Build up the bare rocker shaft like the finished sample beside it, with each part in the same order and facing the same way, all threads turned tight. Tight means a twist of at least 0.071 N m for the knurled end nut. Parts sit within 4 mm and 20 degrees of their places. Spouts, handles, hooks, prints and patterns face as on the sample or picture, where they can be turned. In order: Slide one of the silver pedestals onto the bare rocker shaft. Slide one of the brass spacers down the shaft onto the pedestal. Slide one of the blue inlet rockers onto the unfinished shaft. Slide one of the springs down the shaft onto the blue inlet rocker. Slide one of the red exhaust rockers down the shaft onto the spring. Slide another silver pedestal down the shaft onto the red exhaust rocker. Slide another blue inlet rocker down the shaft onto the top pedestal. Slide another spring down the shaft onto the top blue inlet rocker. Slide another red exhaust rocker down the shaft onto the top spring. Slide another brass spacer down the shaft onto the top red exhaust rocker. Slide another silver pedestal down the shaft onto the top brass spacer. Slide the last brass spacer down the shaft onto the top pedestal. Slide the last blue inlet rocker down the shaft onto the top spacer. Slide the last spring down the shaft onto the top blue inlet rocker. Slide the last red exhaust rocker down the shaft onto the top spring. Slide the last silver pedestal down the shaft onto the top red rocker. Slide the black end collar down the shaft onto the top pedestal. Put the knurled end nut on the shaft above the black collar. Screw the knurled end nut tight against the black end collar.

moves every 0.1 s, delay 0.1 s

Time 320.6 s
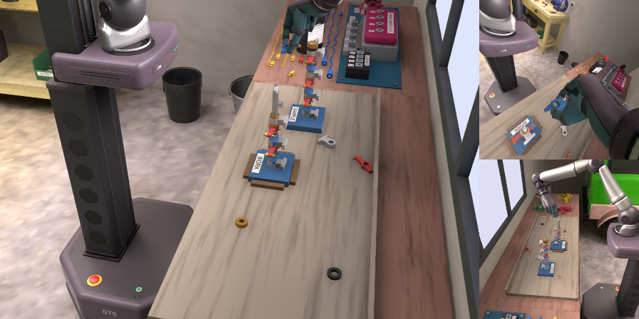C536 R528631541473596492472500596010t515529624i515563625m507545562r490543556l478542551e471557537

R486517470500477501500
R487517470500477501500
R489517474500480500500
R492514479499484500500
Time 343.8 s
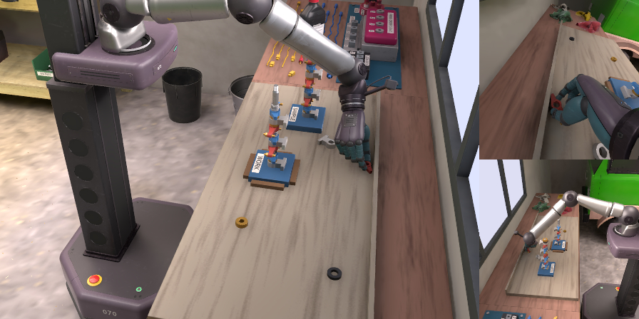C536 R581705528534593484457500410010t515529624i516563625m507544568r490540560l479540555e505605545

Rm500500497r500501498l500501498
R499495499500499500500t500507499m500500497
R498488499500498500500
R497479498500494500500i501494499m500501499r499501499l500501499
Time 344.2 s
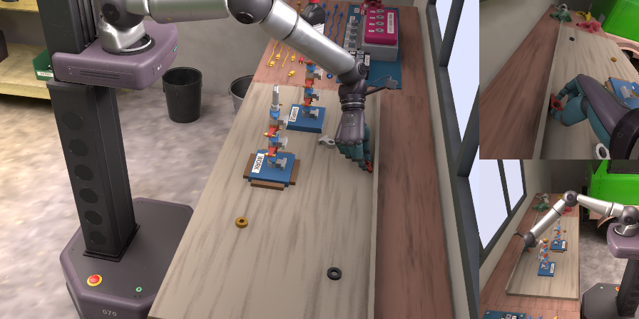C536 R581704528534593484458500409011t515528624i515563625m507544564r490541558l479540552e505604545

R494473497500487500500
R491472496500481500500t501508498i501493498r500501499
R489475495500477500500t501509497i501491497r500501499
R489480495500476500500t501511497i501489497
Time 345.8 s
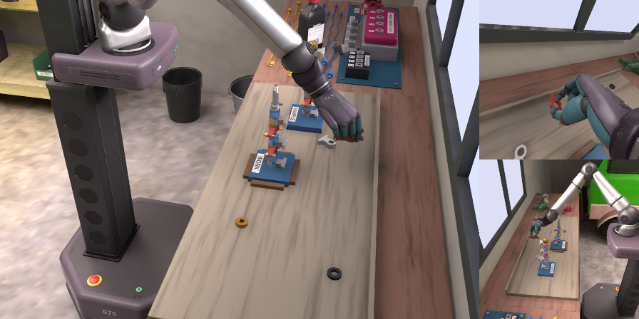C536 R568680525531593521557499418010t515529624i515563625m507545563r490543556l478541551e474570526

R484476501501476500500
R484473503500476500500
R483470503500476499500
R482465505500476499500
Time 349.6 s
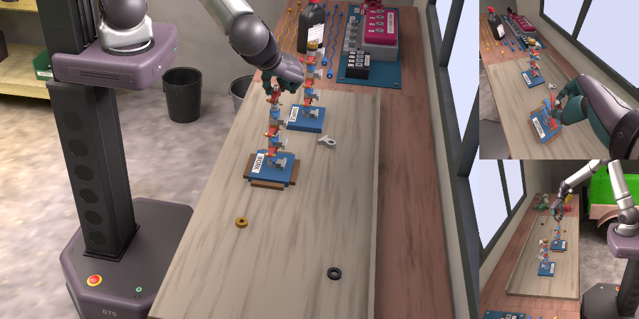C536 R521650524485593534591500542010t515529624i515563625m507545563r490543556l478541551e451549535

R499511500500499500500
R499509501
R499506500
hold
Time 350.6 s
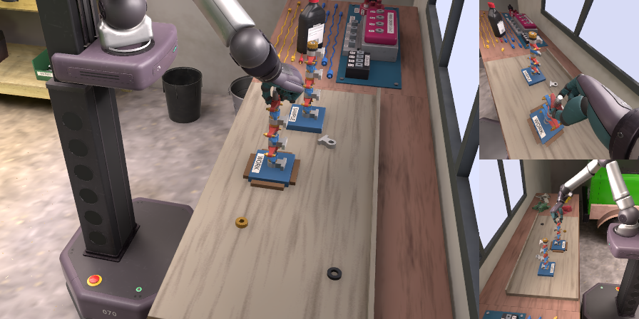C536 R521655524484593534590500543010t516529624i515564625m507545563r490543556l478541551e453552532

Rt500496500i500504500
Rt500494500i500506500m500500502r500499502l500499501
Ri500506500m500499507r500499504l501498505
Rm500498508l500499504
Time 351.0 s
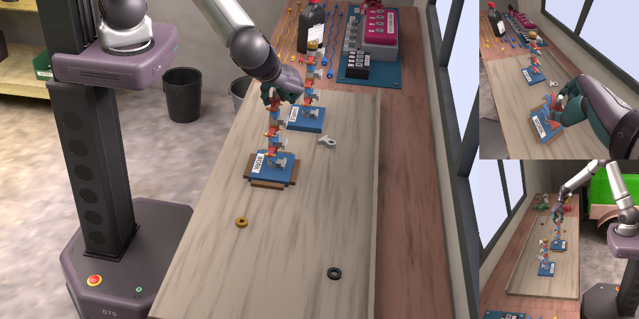C536 R521656524484593534590500543018t516524624i515569625m507545564r490542557l478541551e453552532

Rt499499500i500501500m500499507r500499506l500499503
Rm500500505l501499504
Rr500499505l501499504
R499494500500499500500t500489500i500512500r500500502
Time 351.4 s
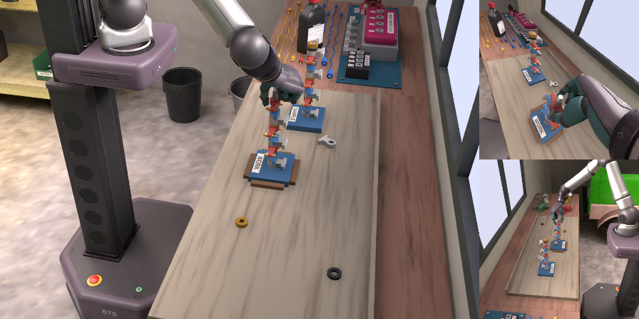C536 R521656524484593534590500543021t515522625i515571625m507543573r490540564l479539558e453552532

R499487501500498500500t500488500r500500502
R501478502499493500500l500500501
R502472503499487499500
R505471504498482499500m499500501
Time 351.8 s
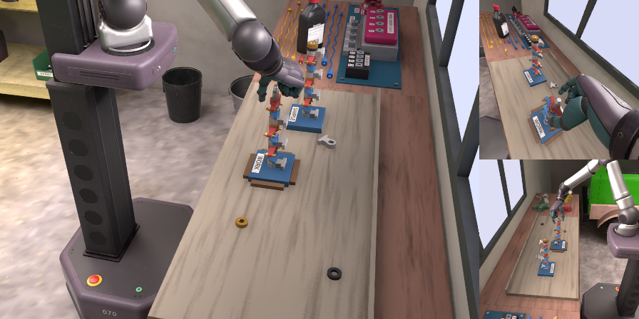C536 R521651524483593533588500547037t515511625i515583625m507543574r490540566l479539559e452551533

R507474505498479499500
R510479508498477499500
R514482511499476499500
R519485515499477499500
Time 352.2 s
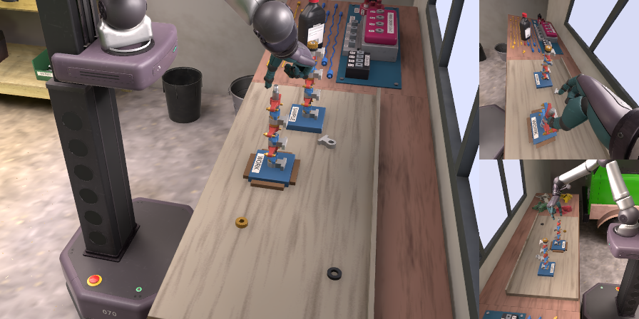C536 R524642526477594525573500568039t515510625i515583625m506543574r490540566l479539560e455551535

R525487519499477498500
R530493523499477498500
R535499527499477498500
R536508529499477498500
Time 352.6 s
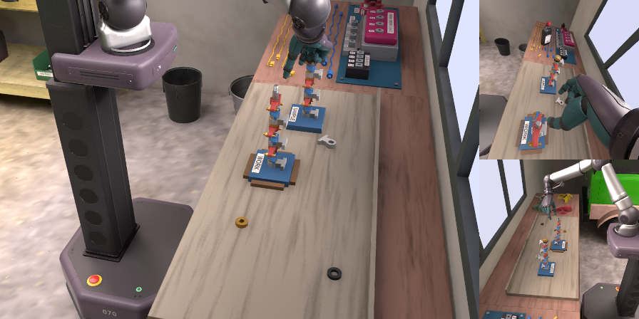C536 R533638532473595516551500586039t515510625i515583625m506543574r490540566l479539560e463555534

R534516529499477498500
R529524527499477498500
R525530525499477498500
R521534522499477498500
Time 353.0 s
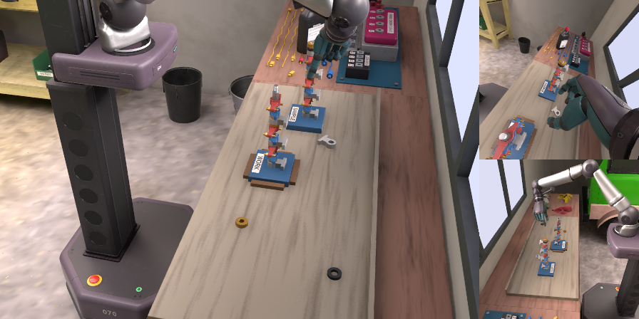C536 R545645541471596507524500597039t515510625i515583625m506543574r490540566l479539560e476564534

R518537519499477498500
R516538516500477498500
R514539514500477497500
R513540512500477497500
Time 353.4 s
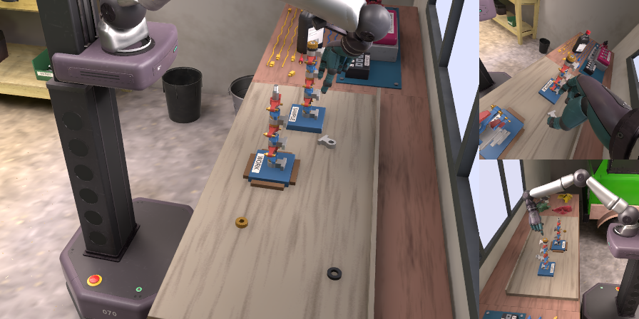C536 R552658548472596499496500600039t515510625i515583625m506543574r490540566l479539560e489577537

R511540511500477497500
R510540509500477498500
R510539506500477498500
R509539505501477498500
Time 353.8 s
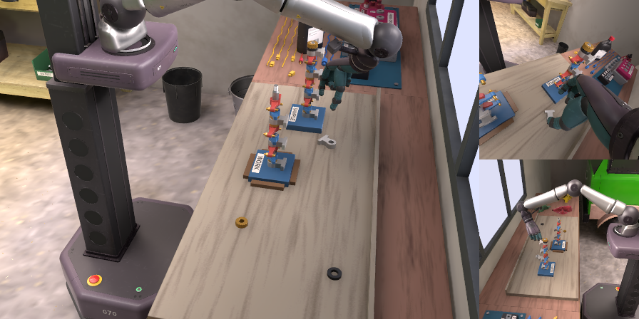C536 R557672551477597492468500595039t515510625i515583625m506543574r490540566l479539560e499590541

R509540503501476498500
R508540502501477498500
R508541502500477498500
R506537501500480498500
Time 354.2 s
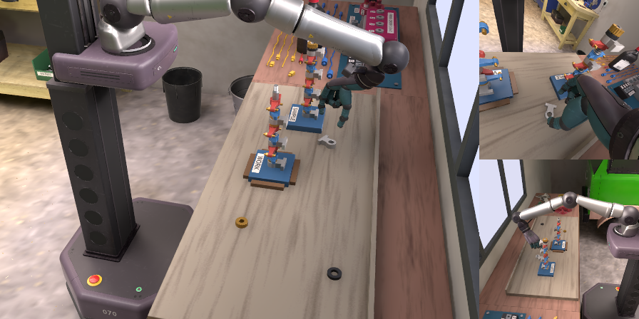C536 R561687552482598487443500582039t515510625i515583625m506543574r490540566l479539560e506605548

R504532501500485499500
R501521500500491499500
R500511500
R499503499
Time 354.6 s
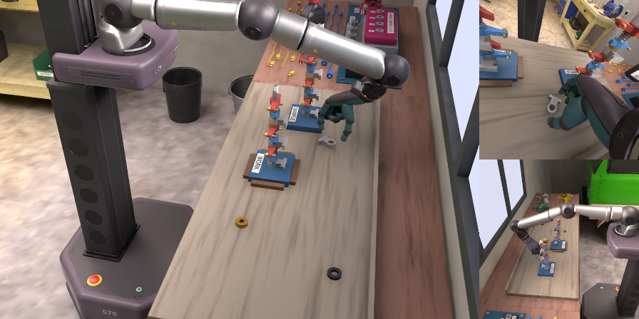C536 R563697552485598485429500571039t515510625i515583625m506543574r490540566l479539560e510619554

hold
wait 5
R498499499
hold
hold
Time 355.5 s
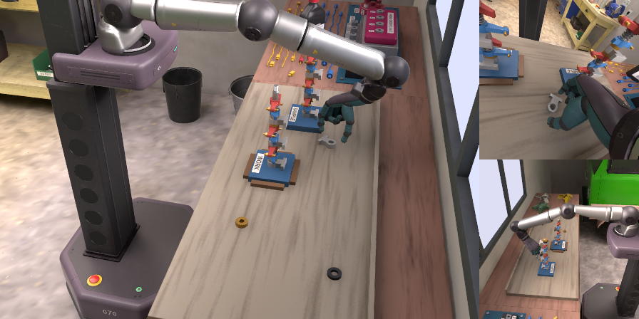C536 R563698552486598485429501570039t515510625i515583625m506543574r490540566l479539560e510620555

hold
R495504504501501500500
R493510506501502500500
R493515506
R496516503t500505500i500495500
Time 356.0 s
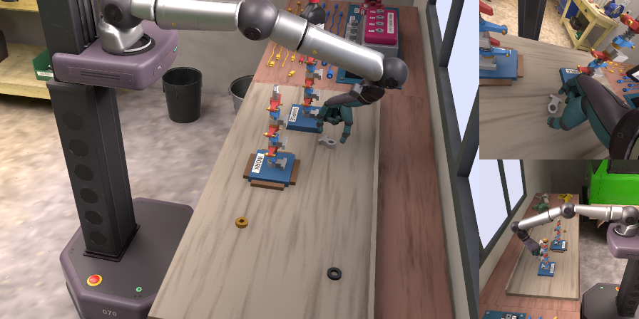C536 R562699553486598485430500571039t515510625i515583625m506543574r490540566l479539560e510619554

R498513501
R499508500i500495500
Rt500504500i500496500
R498501500t500501500i500498500
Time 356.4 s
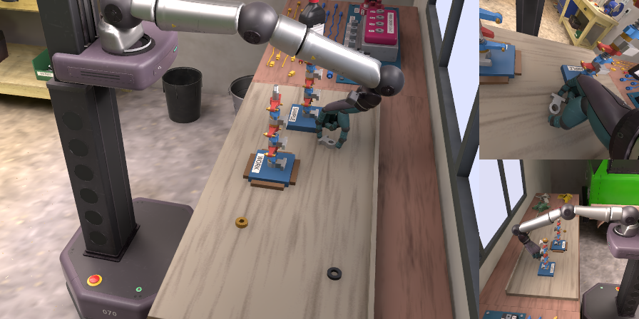C536 R561704554485598486430500572032t515514625i515579625m506543574r490540566l479539560e510622554

Rt501506499i501493499m501500499r500500499l500501499
Rt500504500i500495500m501500500r499500500l500501500
Rt500499500i500501500
Rt500506499i500495499m500500499r500500499
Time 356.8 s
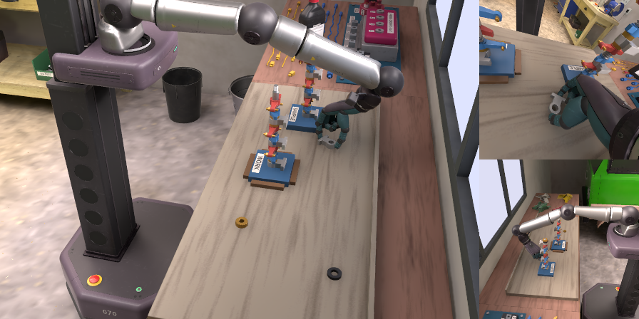C536 R561705554485598486430500572027t515517624i515575625m506543574r490540566l478539559e510622554

Rt501513498i501488498m500500497r500500497l501500498
Rt501518497i502483497
Rm500500497r500500497l501500497
Rt501518497i502483497m500500497r500500497
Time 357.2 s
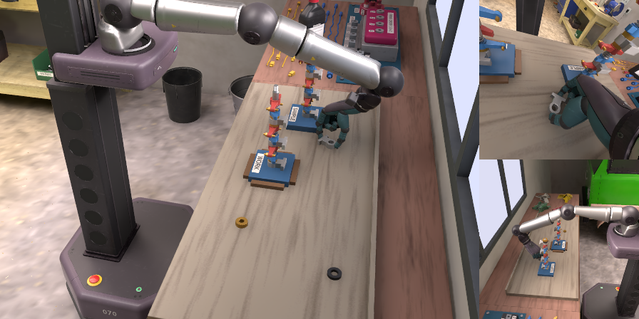C536 R561705554485598486430500572025t515519624i515574625m507543571r490540563l479540558e510622554

Rm500500497l501500498
Rm500500497r500500497l500500498
Rm500500497l500500498
hold
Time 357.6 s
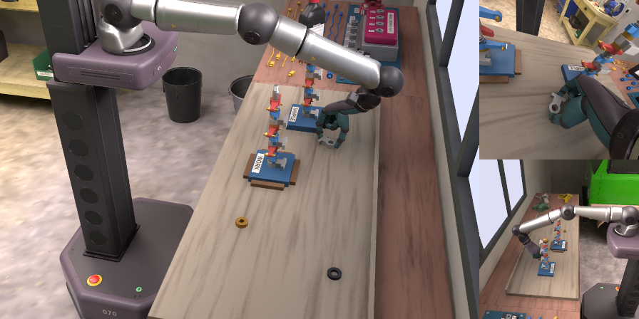C536 R561705554485598486430500572025t515519624i516574625m507544568r490540560l479540555e510622554

Rm500500497r500501497l500501498
R499495500500501500500
R498488499500502500500
R498477499500506500500m500501498r500501499l500501498
R497467498500511500500
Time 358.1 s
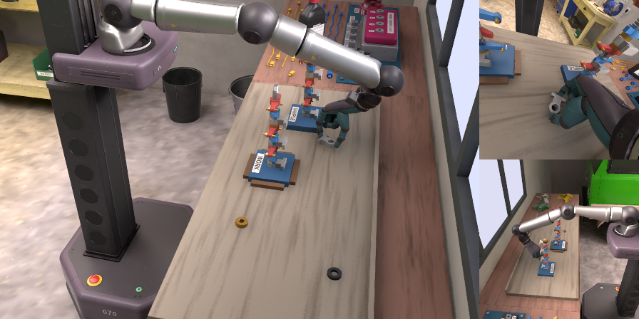C536 R561704554485598486431500572025t515519624i516574625m507544564r490541557l478541552e510621554

R497462497500517500500
R496461496500521500500m500501500r500501499
R496463496500523500500
R496466496500523500500
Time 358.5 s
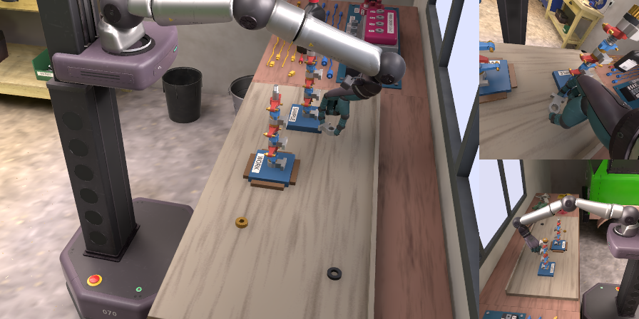C536 R560692553483598488445500583025t515519624i515574625m507545563r490542556l478541551e507608548

R495468496501524500500
R495470495501524500500
R495470495501524500500
R495471495500523500500
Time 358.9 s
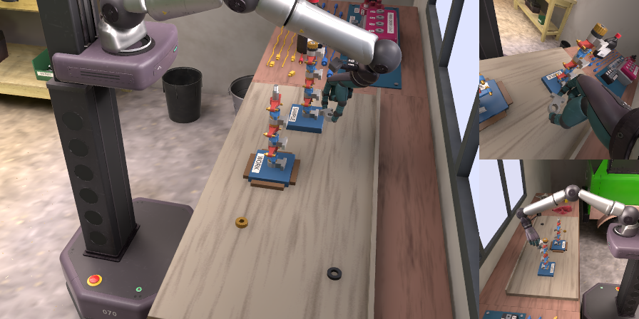C536 R559680552480598494471500596026t515519624i515574625m507545563r490542556l478542551e501596541

R494472495500523500500
R493472495500523500500e478466492
R493472494500523500500
R493471494500524500500
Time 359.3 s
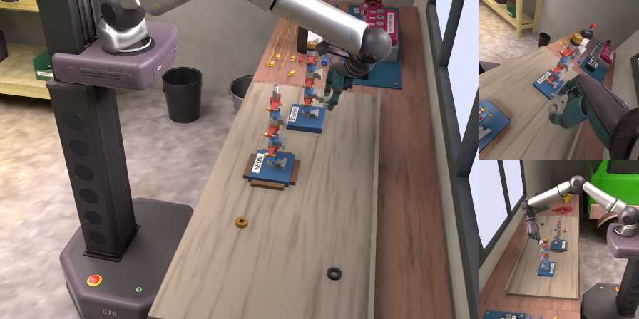C536 R557670550479598500499500600026t515519624i515574625m507545563r490542556l478542551e493584536

R492471493500524500500
R491470492500524499500
R489469491500523499500
R488468491501523500500
